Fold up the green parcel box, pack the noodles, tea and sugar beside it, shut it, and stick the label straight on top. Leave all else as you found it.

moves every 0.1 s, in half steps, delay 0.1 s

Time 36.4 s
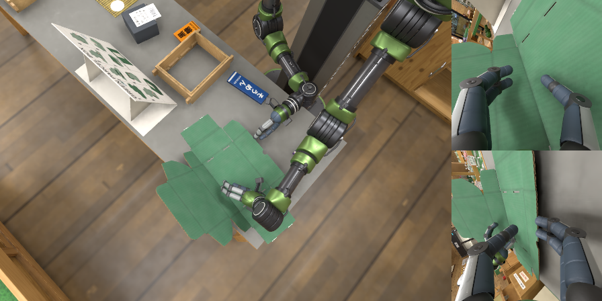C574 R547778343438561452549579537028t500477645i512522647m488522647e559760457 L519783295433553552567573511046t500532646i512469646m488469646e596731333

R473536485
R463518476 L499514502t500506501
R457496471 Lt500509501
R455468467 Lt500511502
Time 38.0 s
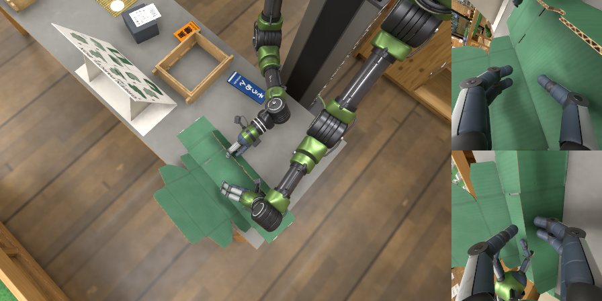C574 R521776324458584467567554551027t500477645i512520646m488522646e556756436 L518784294432553551566574511041t500527645i512469646m488469646e595730332

R529506530515490421500m500498500 Lt500527501
R531510534506486413500t500505499i500496499m500498500 Lt500528501
R531514532498486416500t500506499
R523512525495488432500i500495499 Lt500529500
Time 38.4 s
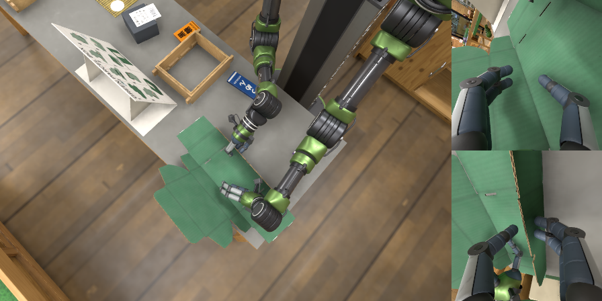C574 R525777328490595472579525556025t500478645i512520647m488519646e553755435 L518784294432553551566574511042t500528645i512469646m488469646e595730332

R517508517495490451500t500498501i500501501m500501501 Lt500529500
Rt500497501 Lt500530500
R505502504 Lt500530500
Lt500530500
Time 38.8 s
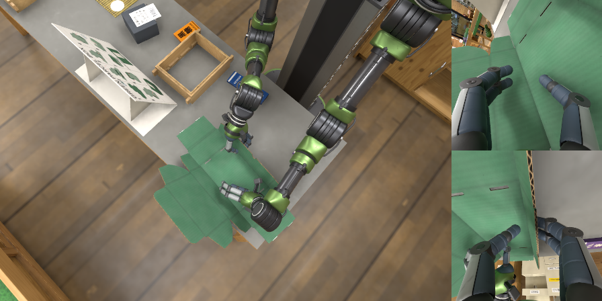C574 R529779331521593470579501561023t500480645i512519647m488520647e550756438 L518784294432553551566574511043t500529645i512469646m488469646e595730332

Ri500501500 Lt500531499
hold
Rm500500499 Lt500532499
hold
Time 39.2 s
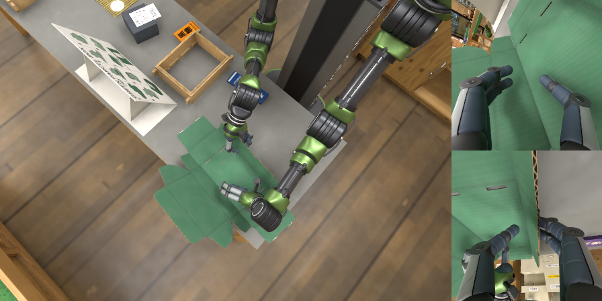C574 R529779331523593470579501561024t500479646i512520647m488521647e550756438 L518784294432553551566574511044t500530645i512469646m488469646e595730332

Rm500499499
R503500500 Lt500532499
R504500498
hold
Rm500498500 Lt500533499
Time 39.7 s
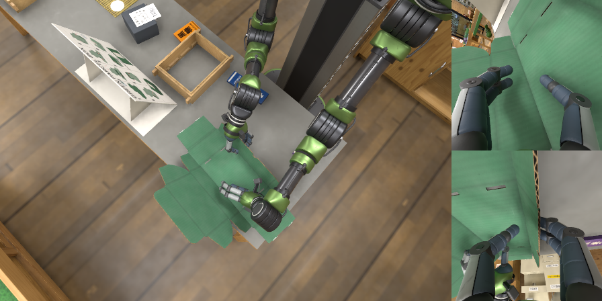C574 R529779331523593470579501561024t500479646i512520647m488521646e550756438 L518783294432553551566574511044t500531645i512469646m488469646e595730332

R501498498
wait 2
R500506500501498498500t500503499i500497499m500497499 Lt500534499
R497514500504496495500t500512496i500490497m500490497
R493526502506490492500t500521491i500483494m500483494 L512514508
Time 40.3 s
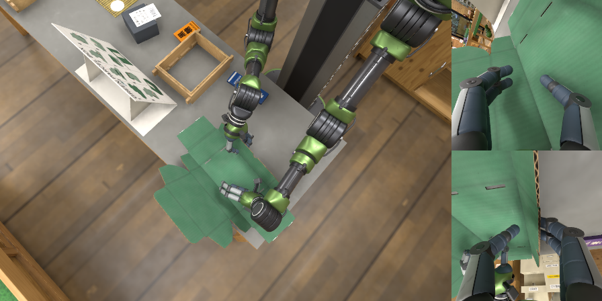C574 R529779331523593470579500561022t500481645i512519647m488520647e550756437 L518783294432553551566574511045t500531645i512469646m488469646e595729332

R489534501510488488500t500521490i500483493m500481493 L512506508
R486536498512486486500t500518490i500484493m500483493 L512488508
R487536497514488483500t500514492i500485493m500484493 L515468505500498500500t500535496i500496500m500496500
R487534497513490485500t500512494i500484492m500483492 L529454493492490506500t500540493i500488500m500488500
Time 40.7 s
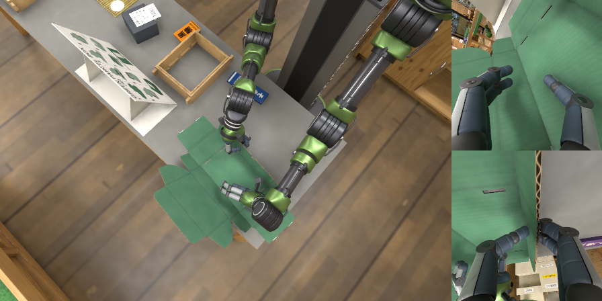C574 R528783331530592476575493566000t500497637i512510643m488511644e548755435 L519781294432553551566574511054t500540646i512469646m488469646e595730333

R490532499513492488500t500514494i500481492m500480492 L548448483481482510500t500532493
R492528501511494491500t500512495 L573448479466472513500t500521495
R495528503509496492500i500479491m500479491 L593450480453466512500t500507498
L611446487441458508500t500484504
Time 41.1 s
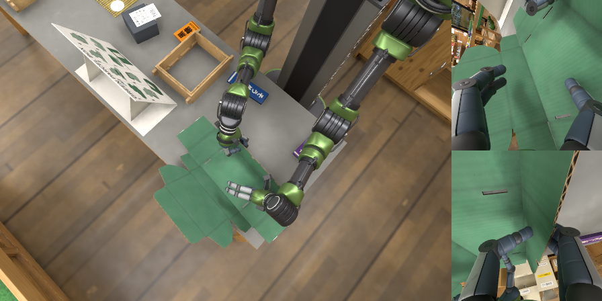C574 R528784330538591483571484569000t500503635i512513645m488514645e545753431 L526774292426555538562578509098t500574641i512458646m488458646e602738338

R496524507504498498500 L625440499429452497500t500474505
R501524508503498500500 L637436512422446486500t500475504
R508524515503494500500 L647436525423444476500
R520524523502488501500 L655442537428442473500t500493500
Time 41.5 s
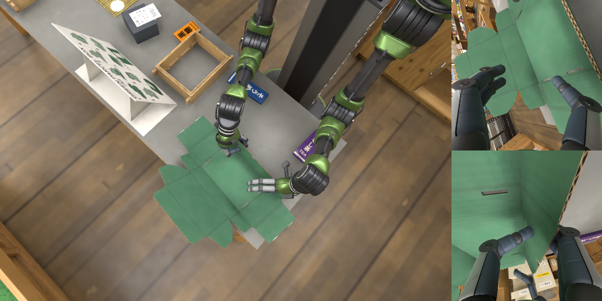C574 R528784330540590485569481570000t500503635i512513645m488515646e544753430 L548765290424564491564576494073t500547646i512458646m488458646e620755361

R535524530502482501500 L660456550440444472500t500497500
R548522539502476501500 L661474564451448477500
R562522545503472500500 L658494580466450484500
R569522546504470498500 L652514590477450493500
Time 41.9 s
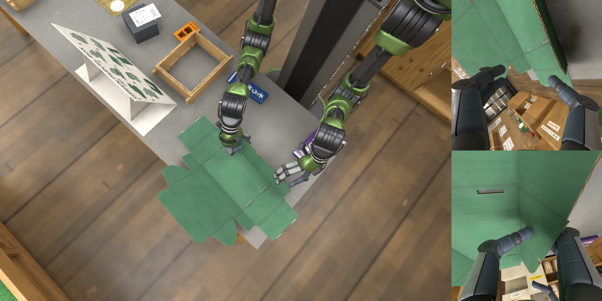C574 R532784334540591488562483577000t500501635i512512645m488514646e546754433 L572760298440565453576565493070t500544646i512458646m488458646e633760384

R567522541505472497500 L641534597489450501500
R561524536505474497500 L618550593498454506500
R546528529504480495500 L581564574503462508500
R534530521504486495500 L541572551505470510500
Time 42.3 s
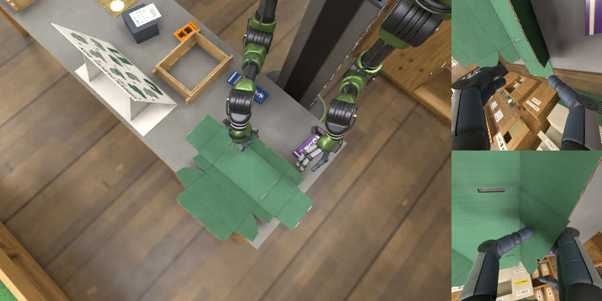C574 R540785338541591493552483584000t500501635i512512645m488514646e548755436 L590765310452562438575566507070t500544646i512458646m488458646e647758403

R523532517 L503574524
R518534513 L480568504
L475552495
L480536493
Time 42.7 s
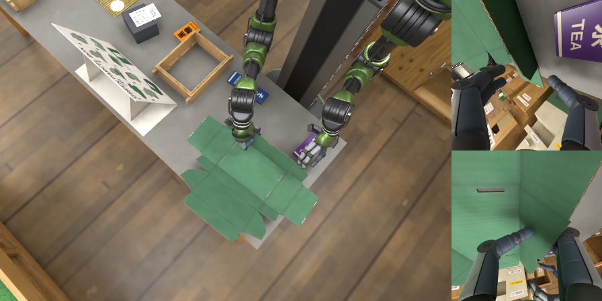C574 R542785339541591494549484586000t500501634i512512645m488514646e549756437 L592776314456561434571568516070t500544646i512458646m488458646e655755412

L487520497
L494510498
hold
hold
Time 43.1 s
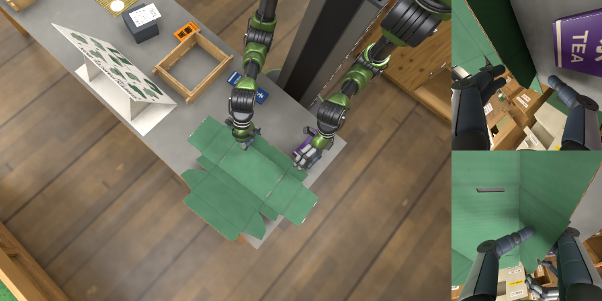C574 R542785339541591494549484586000t500501634i512512645m488514646e549756437 L590779313456561434571568516070t500544646i512458646m488458646e655755410

hold
hold
hold
L501502498
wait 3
R513530509505498497500 L504492501
R512526508 L507480504501500498500t500496500i500504500m500504500
R510520506504498498500 L517460501503506490500t500488500i500511500m500511500
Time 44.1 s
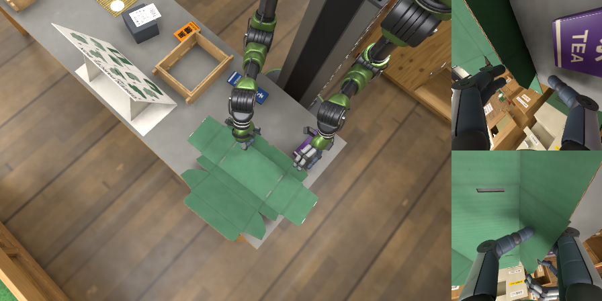C574 R542785339540591494549484586000t500501634i512512645m488514646e549756437 L590779313456561434571568516070t500544646i512458646m488458646e655755410

R507512504501500498500 L521444494506512481500t500499500i500501500m500501500
R506508502 L515442473508526470500t500491498i500508499m500508499
R506504502500498497500 L499448452507538464500t500497500i500503500m500503500
R510504503501494498500 L464466435504546467500t500495500i500505500m500505500
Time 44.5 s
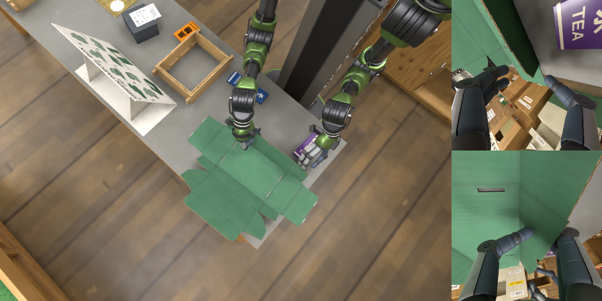C574 R542784339540591494549485586000t500501635i512512645m488514646e549756437 L592772312458568440579560512054t500536645i512465646m488465646e652757407

R515504507501492498500 L426486432501550474500t500493500i500506500m500506500
R522506511501488498500 L388506447500548487500t500480495i500516497m500516497
R527506515501486498500 L360518467501546496500t500494499i500504500m500504500
R525506516501486498500 L342526494507536501500t500505501i500497501m500497501
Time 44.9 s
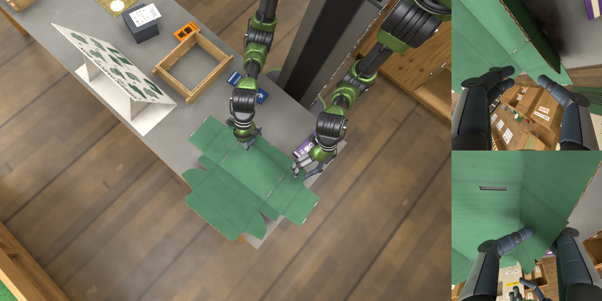C574 R544784340540591495545485588000t500500636i512512646m488512646e549756438 L578770302452574454586549489028t500521643i512477645m488477645e638760389

R521506515501488498500 L335530515512528505500
L342534528517516504500
R511506509501494498500 L359536533523508504500
L393530527521502503500
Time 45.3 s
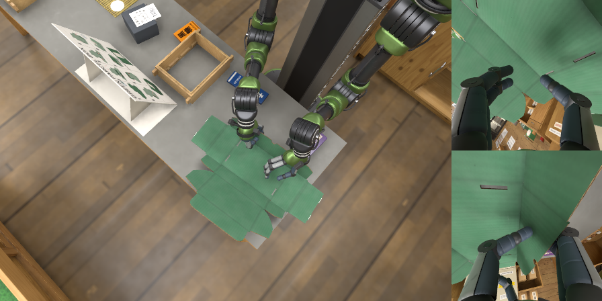C574 R546784341540591497541485590000t500500636i512512646m488512646e550756438 L556775304446576464584551482044t500531645i512470647m488470647e630760382

L429522521517500501500
L463512513
L484506507506500500500
R505506504
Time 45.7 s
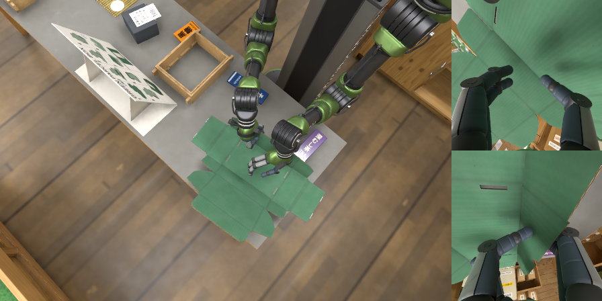C574 R546784341540591497540485591000t500500636i512512646m488512646e550756439 L544778307446579471584553487045t500532645i512470647m488470647e622758376

hold
hold
L497506500500502500500
L494514500500506500500
L492528501500508500500
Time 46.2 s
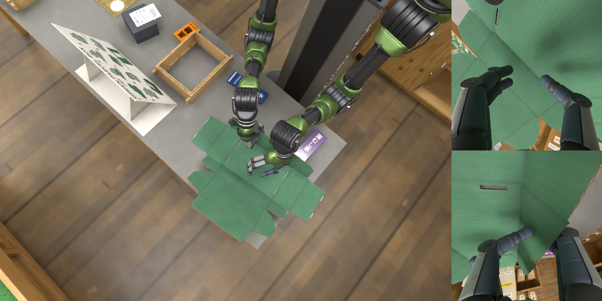C574 R546784341540591498540485591000t500500636i512512646m488512646e550756439 L544779307446579472584553487045t500532645i512470647m488470647e621758376

Rt500509496i500483492m500485493 L492536501500510500500
R505504504t500503499i500494498m500495498 L493540502
R505502504t500499500i500501500m500501500 L496538502500506500500
R503500503t500498501i500502500m500502500 L497528500
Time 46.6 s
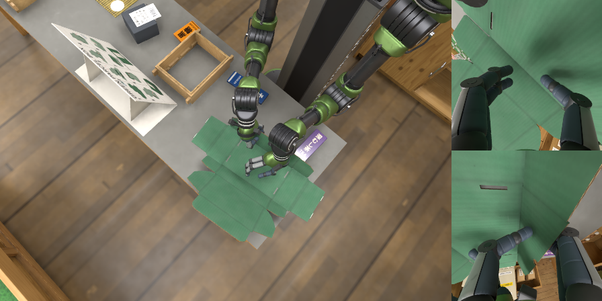C574 R546784341540591498540485591000t500500636i512512646m488513646e550756439 L543783307445579474583553483045t500532645i512470647m488470647e622758376

R503496503t500496501i500503500m500503500 L499524502
R500490500497506500500t500496501i500503500m500503500 Lt500504502
R494484498492512503500 Lt500507502
R490480497486522507500 Lt500510503
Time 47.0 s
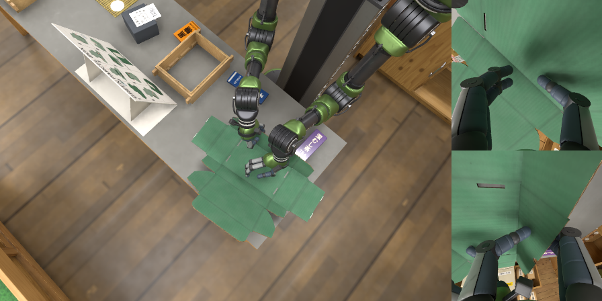C574 R547784342541591498540485590002t500497637i512516646m488516646e550756438 L543786306445579474583552482039t500525643i512470647m488470647e622758376

R487478494482528511500 Lt500512503
R488482495482530511500m500500499 Lt500514504
R490488497485526511500t500488508i500501500m500500499 Lt500515504
R494502500493516505500i500498499m500497499 Lt500516504
